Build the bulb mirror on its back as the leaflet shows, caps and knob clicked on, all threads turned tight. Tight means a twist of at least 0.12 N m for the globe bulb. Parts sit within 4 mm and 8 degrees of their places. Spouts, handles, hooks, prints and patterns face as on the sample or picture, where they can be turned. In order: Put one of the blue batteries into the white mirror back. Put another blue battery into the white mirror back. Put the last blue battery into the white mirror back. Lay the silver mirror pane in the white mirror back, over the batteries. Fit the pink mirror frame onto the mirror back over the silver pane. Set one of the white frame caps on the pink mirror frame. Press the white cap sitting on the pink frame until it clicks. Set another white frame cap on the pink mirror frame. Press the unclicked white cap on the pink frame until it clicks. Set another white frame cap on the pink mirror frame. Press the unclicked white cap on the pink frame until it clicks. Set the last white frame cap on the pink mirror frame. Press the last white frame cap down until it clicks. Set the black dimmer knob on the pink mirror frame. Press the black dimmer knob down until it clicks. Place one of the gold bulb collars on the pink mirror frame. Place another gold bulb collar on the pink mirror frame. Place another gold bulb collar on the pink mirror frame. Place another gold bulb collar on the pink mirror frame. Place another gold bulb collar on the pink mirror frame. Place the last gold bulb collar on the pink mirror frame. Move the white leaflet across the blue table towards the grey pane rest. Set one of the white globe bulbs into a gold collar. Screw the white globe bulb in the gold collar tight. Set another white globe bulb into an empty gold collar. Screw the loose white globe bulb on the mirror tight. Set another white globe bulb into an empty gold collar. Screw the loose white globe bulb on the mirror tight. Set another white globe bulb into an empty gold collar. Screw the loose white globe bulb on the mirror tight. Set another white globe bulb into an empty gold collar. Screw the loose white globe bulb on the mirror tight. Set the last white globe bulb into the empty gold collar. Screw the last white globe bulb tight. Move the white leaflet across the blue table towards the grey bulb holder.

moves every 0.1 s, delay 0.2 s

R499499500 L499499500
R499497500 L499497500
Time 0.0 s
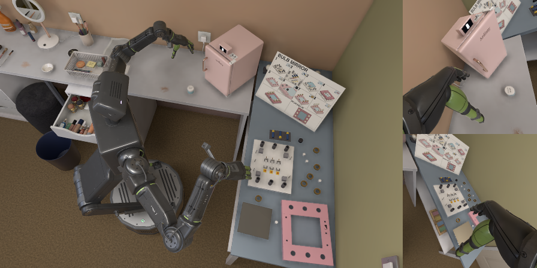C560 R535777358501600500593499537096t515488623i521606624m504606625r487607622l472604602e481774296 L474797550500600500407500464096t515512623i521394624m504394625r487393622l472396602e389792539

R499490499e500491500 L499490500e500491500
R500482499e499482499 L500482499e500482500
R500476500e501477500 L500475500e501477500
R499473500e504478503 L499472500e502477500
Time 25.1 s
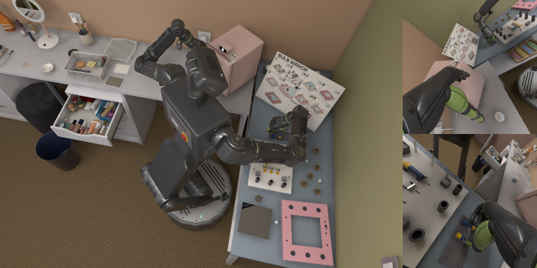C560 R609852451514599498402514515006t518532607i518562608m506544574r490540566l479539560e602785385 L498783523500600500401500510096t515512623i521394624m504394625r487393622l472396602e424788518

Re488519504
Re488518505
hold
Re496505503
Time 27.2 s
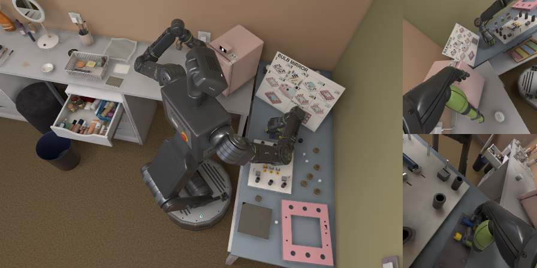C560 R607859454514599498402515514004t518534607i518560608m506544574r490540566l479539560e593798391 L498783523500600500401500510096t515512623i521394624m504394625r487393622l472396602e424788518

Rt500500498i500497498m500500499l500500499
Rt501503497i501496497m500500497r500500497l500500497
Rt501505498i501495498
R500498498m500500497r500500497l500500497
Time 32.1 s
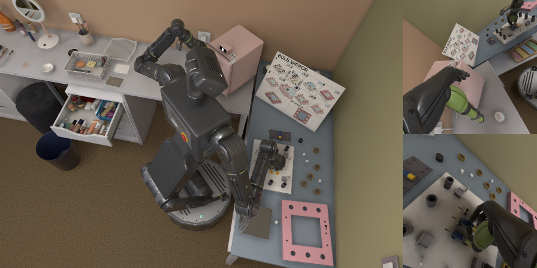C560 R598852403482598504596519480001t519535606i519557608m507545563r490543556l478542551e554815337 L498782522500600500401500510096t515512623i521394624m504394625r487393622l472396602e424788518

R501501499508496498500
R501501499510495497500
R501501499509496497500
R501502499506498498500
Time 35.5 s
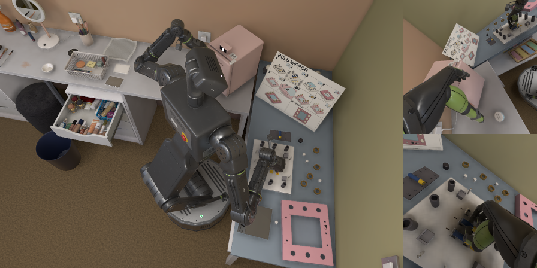C560 R598853404485597519598517491002t519535606i519558608m507545563r490543556l478542551e548811328 L498782522500600500401500510096t515512623i521394624m504394625r487393622l472396602e424788518

R500501499494500502500
R501502500493500502500
R501503501494500501500
R500503501495500501500
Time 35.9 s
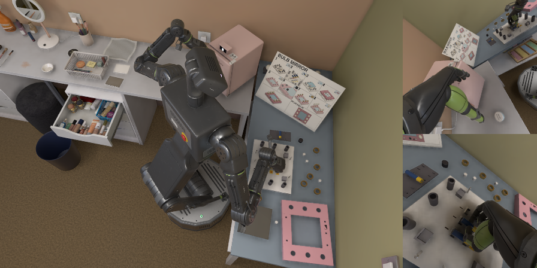C560 R598854403484598515598518490001t519535606i519557608m507545563r490543556l478542551e549812329 L498782522500600500401500510096t515512623i521394624m504394625r487393622l472396602e424788518

R500502500497500501500
R500501500
hold
hold
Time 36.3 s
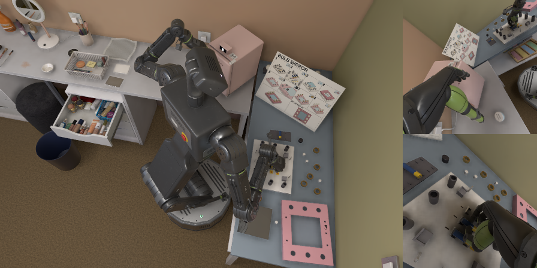C560 R598855403482598508598518489001t519535606i519557608m507545563r490543556l478542551e551813332 L498782522500600500401500510096t515512623i521394624m504394625r487393622l472396602e424788518

R500497500
R500494500
R501492500
R501491500e506498499
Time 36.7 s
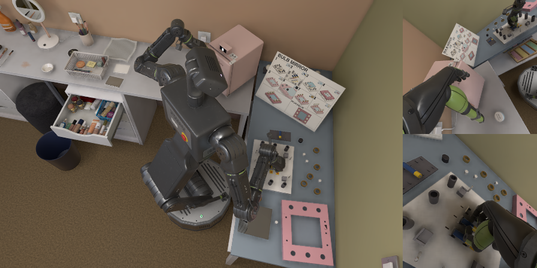C560 R598855403482598507598519489001t519535606i519558608m507545563r490543556l478542551e552813332 L498782522500600500401500510096t515512623i521394624m504394625r487393622l472396602e424788518

hold
R500498500
hold
hold
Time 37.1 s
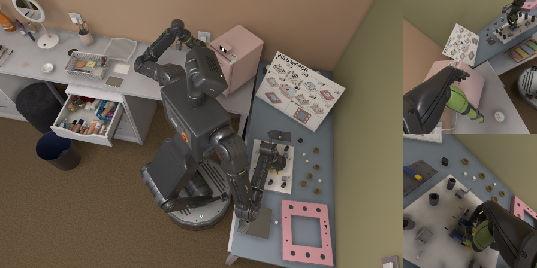C560 R598852403482598507598518489001t519535606i519558608m507545563r490543556l478542551e553813332 L498782522500600500401500510096t515512623i521394624m504394625r487393622l472396602e424788518

hold
R500500500503500499500
R500501500506501499500
R500502499507502499500
R500502499506501498500
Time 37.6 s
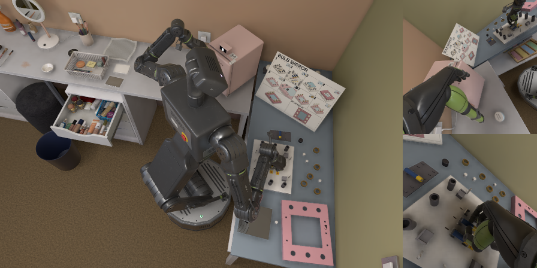C560 R598852404483598510598518489001t519535606i519558608m507545563r490543556l478542551e553813332 L498782522500600500401500510096t515512623i521394624m504394625r487393622l472396602e424788518

R501503500504501499500
R501504500
R500503499
R499501498
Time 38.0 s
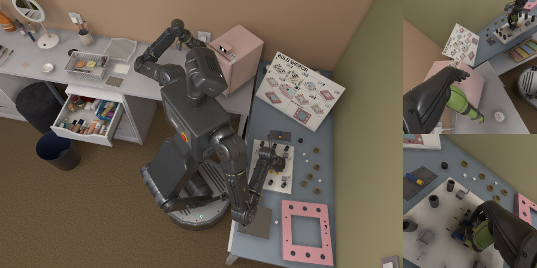C560 R598853404484597518598518489001t519535606i519558608m507545563r490543556l478542551e549812329 L498782522500600500401500510096t515512623i521394624m504394625r487393622l472396602e424788518

R500500498497500500500
R500501499494500501500
R501502500493500502500
R501503500494500502500
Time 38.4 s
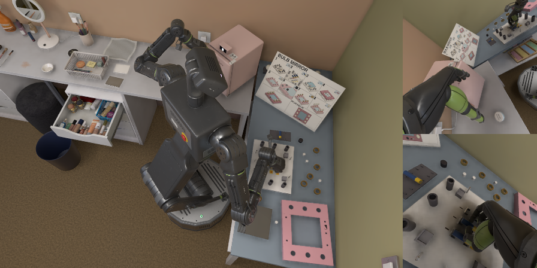C560 R598854403484598515598518488001t519535606i519558608m507545563r490543556l478542551e549812329 L498782522500600500401500510096t515512623i521394624m504394625r487393622l472396602e424788518

R501503500495500501500
R500502501
hold
hold
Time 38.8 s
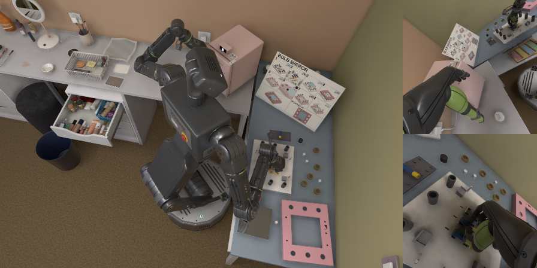C560 R598855403483598507597518487001t518535606i519557608m507545563r490543556l478542551e552814333 L498782522500600500401500510096t515512623i521394624m504394625r487393622l472396602e424788518

R500501500499500501500
hold
hold
R500498500
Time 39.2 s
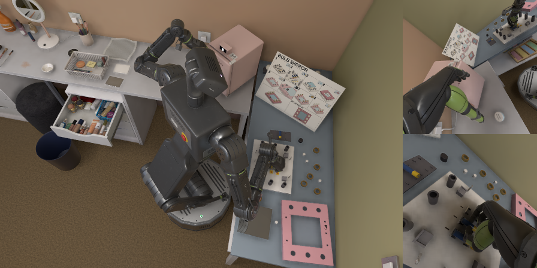C560 R598855403482598506597519486001t518535606i519557608m507545563r490543556l478542551e552814333 L498782522500600500401500510096t515512623i521394624m504394625r487393622l472396602e424788518

R500494500
R501492500
R501491500
hold
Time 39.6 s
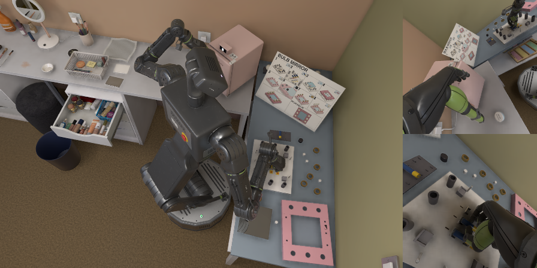C560 R598854403482598506597519486001t518535606i519558608m507545563r490543556l478542551e552814334 L498782522500600500401500510096t515512623i521394624m504394625r487393622l472396602e424788518

R500498500
hold
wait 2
R500500499504500499500
R500501500507500498500
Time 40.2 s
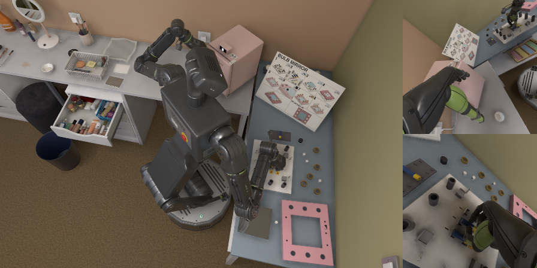C560 R598852403482598506597519486001t518535606i519558608m507545563r490543556l478542551e553814334 L498782522500600500401500510096t515512623i521394624m504394625r487393622l472396602e424788518

R501502500508501498500
R501501500508501498500
R500502499
R500503499502500500500
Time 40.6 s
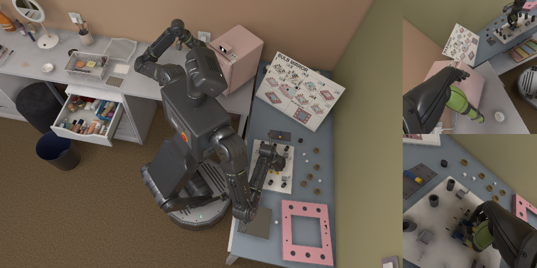C560 R598853404484598514598518488001t518535606i519558608m507545563r490543556l478542551e550813331 L498782522500600500401500510096t515512623i521394624m504394625r487393622l472396602e424788518

R501503499
R500502498
R500501498497500501500
R500501499494500501500
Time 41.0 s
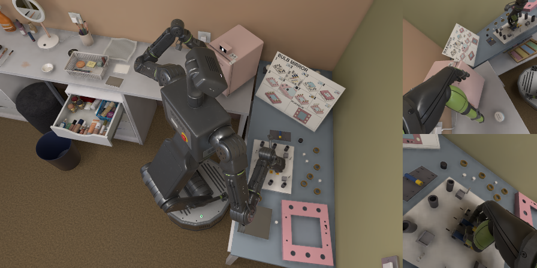C560 R598854404485597519598518488001t518535606i519558608m507545563r490543556l478542551e548812329 L498782522500600500401500510096t515512623i521394624m504394625r487393622l472396602e424788518

R500502500493500501500e511503508
R501503500493500502500
R501502500495500502500
R500502500497500501500
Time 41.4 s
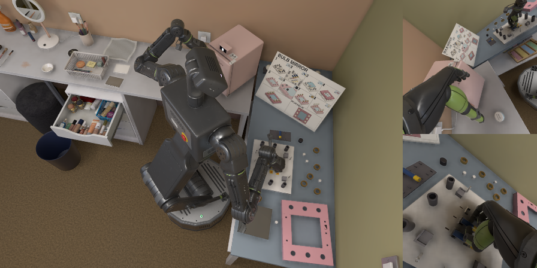C560 R598855403484598512597518487001t518535606i519558608m507545563r490543556l478542551e550813331 L498782522500600500401500510096t515512623i521394624m504394625r487393622l472396602e424788518

hold
hold
R501500500
hold
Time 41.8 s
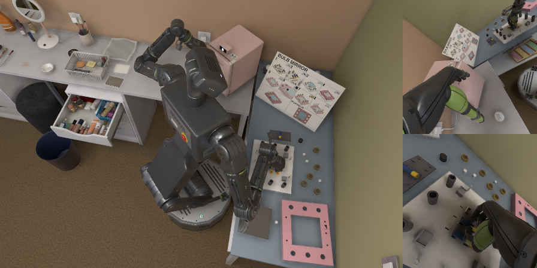C560 R598855403482598507597519486001t518535606i519557608m507545563r490543556l478542551e552814333 L498782522500600500401500510096t515512623i521394624m504394625r487393622l472396602e424788518

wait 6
Rt499505498 L501498500
Rt500503499i501497499 L501493500
R500501500t500499500i500501500 L502488498500501500500
Rt500498500i499502500 L506490493500505500500
R500500500t500497500i499503500 L511498488500509500500
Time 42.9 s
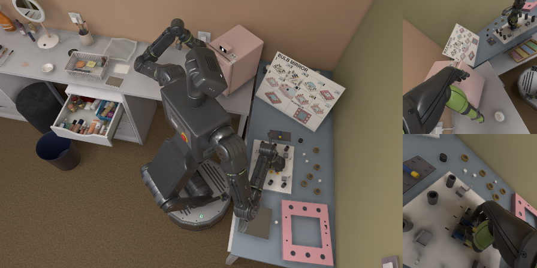C560 R598855403482598507597519486002t518535606i519557608m507545563r490543556l478542551e552814333 L498781522500600500401500510096t515512623i521394624m504394625r487393622l472396602e425787519

R501496500t500497501 L516516482500511500500
R501490499t500498500 L519533478500512500500
R500480499t500501500i500502500m500499504r500499502l500499501 L519541476500512500500
R500473499t500501500m500500506r500498506l501498505 L519543476500512499500
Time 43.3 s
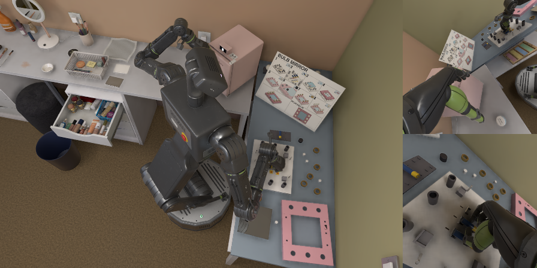C560 R598854403482598507597519486006t518532606i518560608m507545563r490543556l478542551e552814333 L502782518500600500402500521096t515512623i521394624m504394625r487393622l472396602e425784522

R500471499m500500506r500499505l500499504 L519543477500512499500
R500472500m500500506r500499503l501498504 L519542477500512499500
R501479500m500499505r500500502l501499504 L519542477500512499500
R501486500r500500502l501500504 L519542477500511499500
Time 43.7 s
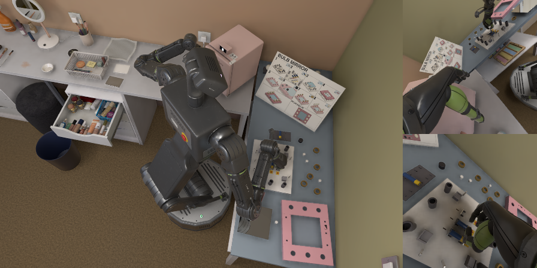C560 R598844403482598507597519486006t518532606i518562608m507544569r490541560l478540555e555814334 L511800508499600500408499539096t515512623i521394624m504394625r487393622l472396602e425789519

Rr500500502 L517537480500510499500
R500498500m500500501r500500502 L514531483500509499500
Rr500500502l500500501 L511522488500506499500
L507513492500504500500
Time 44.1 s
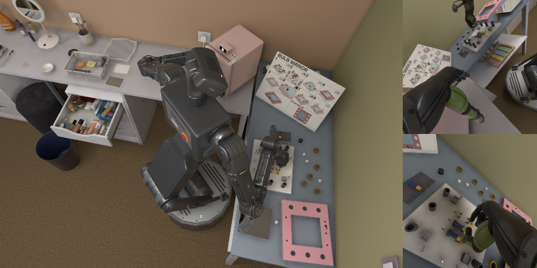C560 R598838403482598507597519486006t518532606i518562608m507543573r490541563l479539558e558813336 L518816500499600500414500552096t515512623i521394624m504394625r487393622l472396602e429792520

Rr500499501 L503506496
Rr500499501
hold
Rr500500501
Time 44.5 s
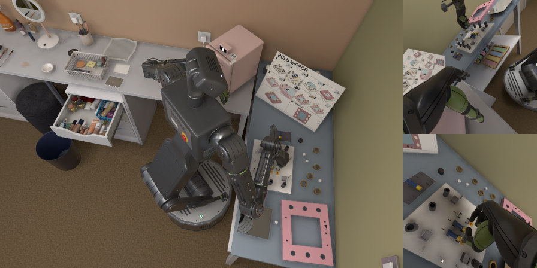C560 R598838403482598507597519486006t518532606i518562608m507543574r490541565l479539560e558813336 L522825495500600500419500559096t515512623i521394624m504394625r487393622l472396602e433796519

B500500499
B498497491
B494492476
L500499498 B490487460
B486483447
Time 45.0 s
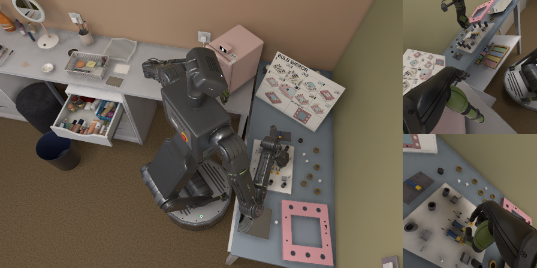C560 R598838402482598507597519485006t518532606i518562608m507543574r490540566l479539560e558813335 L523825495500600500420500560096t515512623i521394624m504394625r487393622l472396602e433796519

B484480437
B483479432
B483480433
B484481437
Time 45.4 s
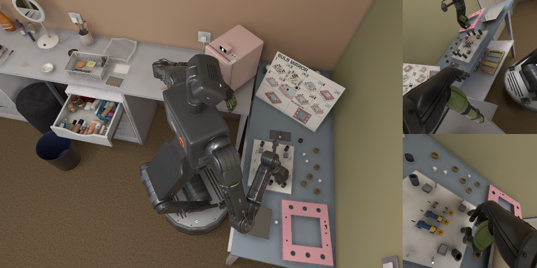C560 R594838377483598509594519470006t518532606i518562608m507543574r490540566l479539560e544813317 L533825481500600500430500571096t515512623i521394624m504394625r487393622l472396602e449796518

B486484446
B490488460
B494492476
B498496489
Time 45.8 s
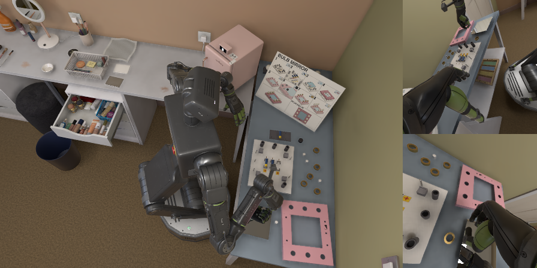C560 R584838347485598513586519453006t518532606i518562608m507543574r490540566l479539560e523813298 L544825461500600500444500583096t515512623i521394624m504394625r487393622l472396602e468796514

B499495488
B498490474
B495483457
B494478444
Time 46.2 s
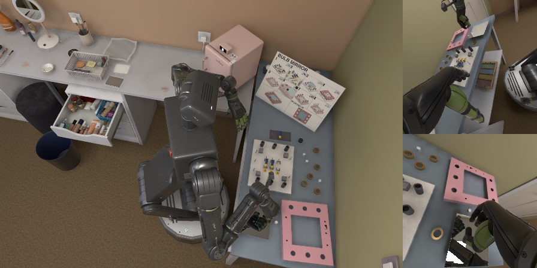C560 R580838340486598513584519448006t518532606i518562608m507543574r490540566l479539560e516813294 L546825455500600500449500586096t515512623i521394624m504394625r487393622l472396602e473796512

B493474436
B492473432
B492474434
B493477440
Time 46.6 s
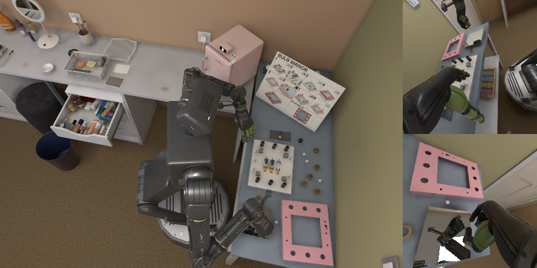C560 R570838316488598515574519436006t518532606i518562608m507543574r490540566l479539560e499813281 L554825435500600500463500593096t515512623i521394624m504394625r487393622l472396602e492796503

B494480449
B496486464
B498492481
hold
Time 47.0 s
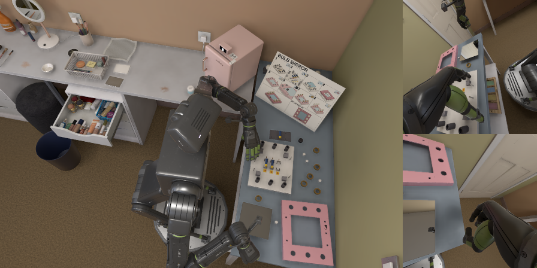C560 R552838292491598517561519423006t518532606i518562608m507543574r490540566l479539560e477813270 L559825412500600500481500598096t515512623i521394624m504394625r487393622l472396602e510796490

hold
hold
hold
hold
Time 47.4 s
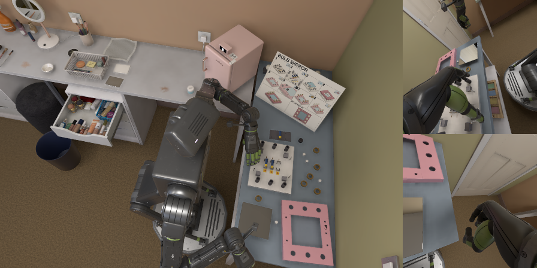C560 R549838288492598518559519421006t518532606i518562608m507543574r490540566l479539560e473814268 L560825407500600500484500599096t515512623i521394624m504394625r487393622l472396602e513796487

hold
Lm500501500
Li498500500m500515500r500508501l500501501
Li496500500m500547485r500538496l502520507
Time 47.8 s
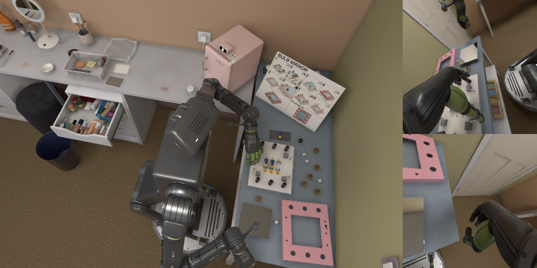C560 R549838288492598517559519421006t518532606i518562608m507543574r490540566l479539560e473813268 L560825407500600500484500599096t515512623i521394624m504394625r487393622l472396602e513796487

Li495500500m501555465r502563471l505552498
Lm502541453r502553450l507562471
Li498500500m502517465r502525452l505540452
Lr501504474l502513464
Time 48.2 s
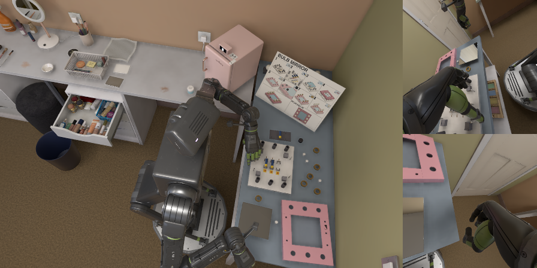C560 R549838288492598517559519421006t518532606i518562608m507543574r490540566l479539560e473813268 L560825408500600500484500599080t515512623i517394624m504440610r487435615l474421609e513796487

Ll500500483
Lr500500498
L502501502500498500500t500489501i500511501r500500498l500499497
L506503505500496500500
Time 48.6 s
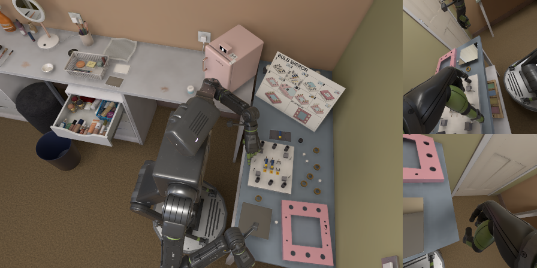C560 R549838288492598517559519421006t518532606i518562608m507543574r490540566l479539560e473813268 L560825407500600500484500599072t515512623i515395624m506457575r490460568l478462563e513796487

L513505510500492500500t500487500i500513499
L520508515500487500500t500490496i500513489
L524511519500484500500t500488490i500515483
L526512520500483499500t501488483i501511485
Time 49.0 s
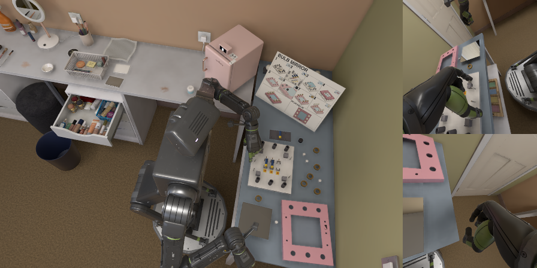C560 R549838288492598517559519421006t518532606i518562608m507543574r490540566l479539560e473813268 L563827410500600500478500597053t515500624i515407625m506457575r490460566l478461560e511796487

L526512520500483499500t501490486i501510493
L526512520500483499500t501489492i501510499
L527512520500482499500t500490498i501512500
L527512520500482499500t501488500i501505500
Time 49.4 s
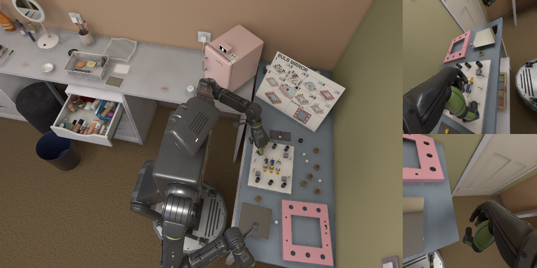C560 R549838288492598517559519421006t518532606i518562608m507543574r490540566l479539560e473813268 L574832419500600499454501589029t517485609i516425608m506457575r490460566l478461560e507797487

L527512521500482499500t501492500i501505500e497512491
L527512521500482499500
L527512520500483499500t500500499i500503499
L526512520500483499500t500496497i502510496m500500498r500499498l501500498
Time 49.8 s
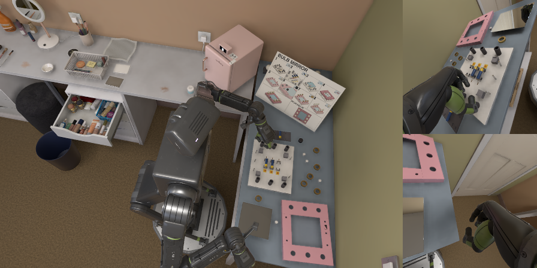C560 R549838288492598517559519421006t518532606i518562608m507543574r490540566l479539560e473814268 L585837428501600499432501574011t517472607i518435608m506457575r490460566l478461560e506800484

L526512520500482499500t500498500i500501500m500499500r500499500l501500500
L527512520500482499500t500495498i500505498m500500499r500500499l501500499
L527511520500483499500t500500501i499496502m500500501r500500501l500500501
L526512519500483499500
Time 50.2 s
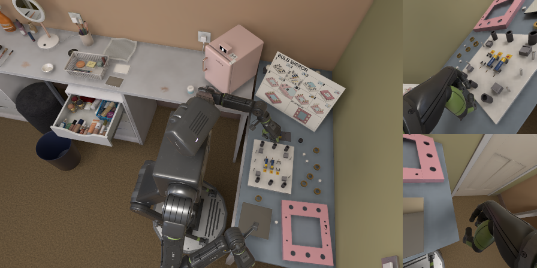C560 R549838288492598517559519421006t518532606i518562608m507543574r490540566l479539560e473814268 L597843437502600498415502553004t518468605i519442606m506457574r490459565l479461559e507805480

L525512519501483499500r500500501
L524512518501483499500
L518511513500487499500
L509510506500493499500
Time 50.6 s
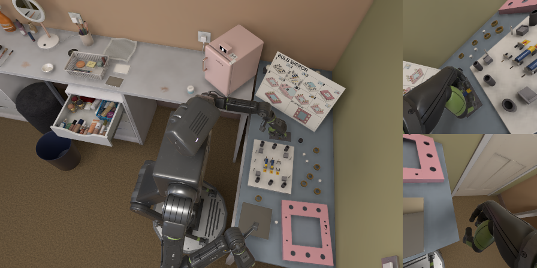C560 R549838288492598517559519421006t518532606i518562608m507543574r490540566l479539560e473814268 L607848445503600498405503532005t518468606i518439608m506457574r490460566l479461560e512810475

L502507501501497500500
L500503500
hold
hold
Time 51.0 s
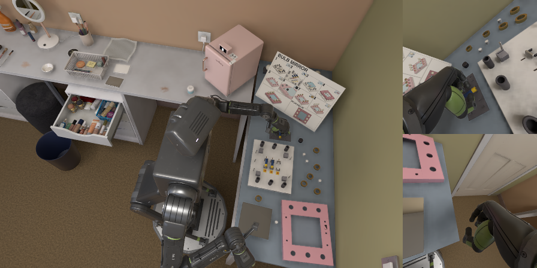C560 R549838288492598517559519421006t518532606i518562608m507543574r490540566l479539560e473814268 L613853450503600499401503516005t518468606i518438608m506457574r490460566l479461560e514812471

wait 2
L502501503500499499500
L506504507
L507508508
L506512506
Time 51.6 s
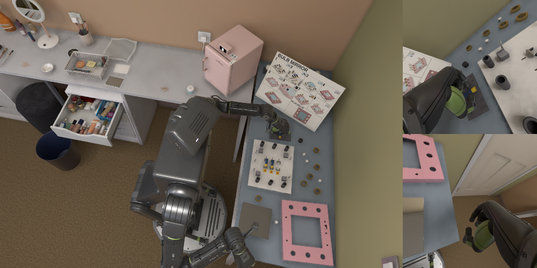C560 R549838288492598517559519421006t518532606i518562608m507543574r490540566l479539560e473814268 L614854451504600500401504516005t518468606i518438608m506457574r490460566l479461560e514813470

L503512503
L501509501
L499505500
hold
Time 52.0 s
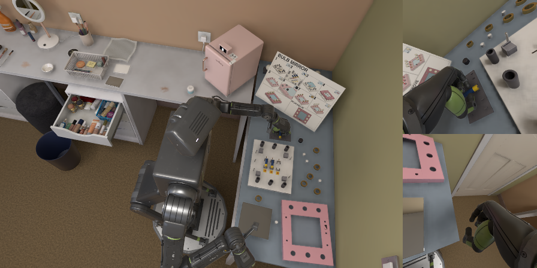C560 R549838288492598517559519421006t518532606i518562608m507543574r490540566l479539560e473814268 L616859454504600500401504515005t518468606i518438608m506457574r490460566l479461560e516813470

hold
Lt500496500i500505500
hold
hold
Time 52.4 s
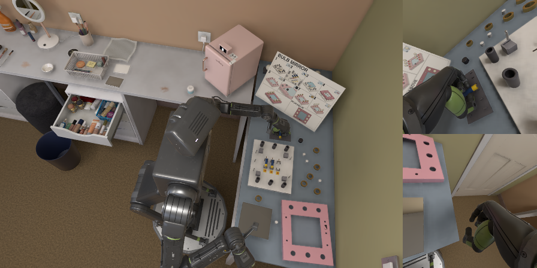C560 R549838288492598517559519421006t518532606i518562608m507543574r490540566l479539560e473814268 L616860454504600500401504515005t518468606i518438608m506457574r490460566l479461560e516813469

Lt500501500i500501500
Lt501498499i501503498m500500498r500500499l500500499
Lt501496498i501505497m500500497r500500497l501500497
Lt501495498m500500497
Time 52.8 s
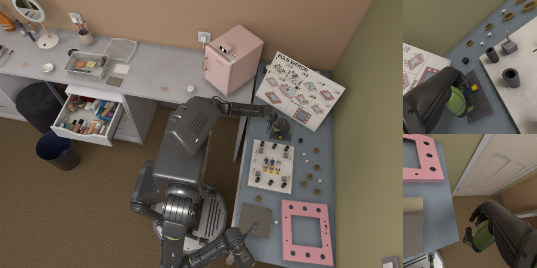C560 R549838288492598517559519421006t518532606i518562608m507543574r490540566l479539560e473814268 L617860454504600500401504515002t517466606i518441608m506457574r490460566l479461560e516813469

L499500500i501505498m500500497r500500497l501499497
L499497500m500500497r500500497l501500497
L500493500m500500497l500500498
L500487499t500495498i500506498m500500497r500500497l500500498
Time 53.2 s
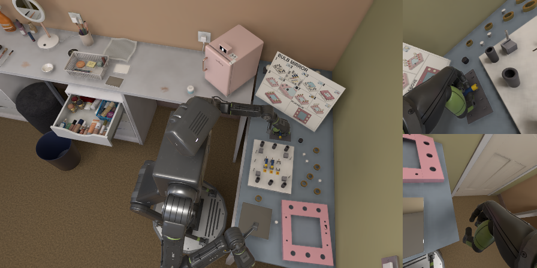C560 R549838288492598517559519421006t518532606i518562608m507543574r490540566l479539560e473814268 L616860454504600500401504515001t518465605i519441607m507457571r490460563l479461557e516813469

L499476494500500501500
L497468487500500503500i501506498m500500497r500499497l500499498
L495470473501501504500
L492479459501502506500m500500497l500499498
